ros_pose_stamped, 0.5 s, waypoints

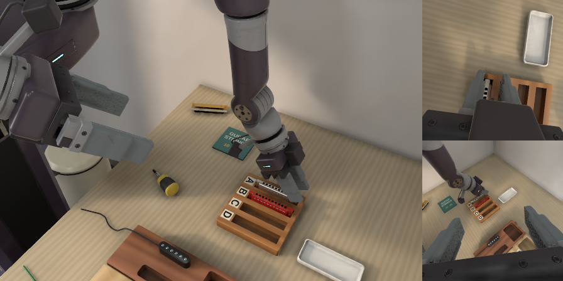R 377 -11 399, 49 61 -63, 82 -56 11, 94. L 536 269 66, 54 0 -84, 0 -100 0, 27. Base. Camera 634 -239 696, -37 61 -70, 86 52 -1
right_pose: {position: {x: 0.3766, y: -0.0109, z: 0.3988}, orientation: {x: -0.785, y: -0.444, z: -0.403, w: 0.158}}
right_gripper: {position: 0.0940}
left_pose: {position: {x: 0.5360, y: 0.2693, z: 0.0657}, orientation: {x: 0.959, y: 0.001, z: 0.284, w: 0.000}}
left_gripper: {position: 0.0265}
base: {forward: 0.0000, left: 0.0000, turn_left: 0.000}

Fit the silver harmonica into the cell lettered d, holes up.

right_pose: {position: {x: 0.3770, y: -0.0115, z: 0.3986}, orientation: {x: -0.785, y: -0.444, z: -0.403, w: 0.158}}
left_pose: {position: {x: 0.5329, y: 0.2745, z: 0.0637}, orientation: {x: 0.958, y: 0.002, z: 0.287, w: 0.003}}
base: {forward: -0.0001, left: -0.0001, turn_left: 0.000}
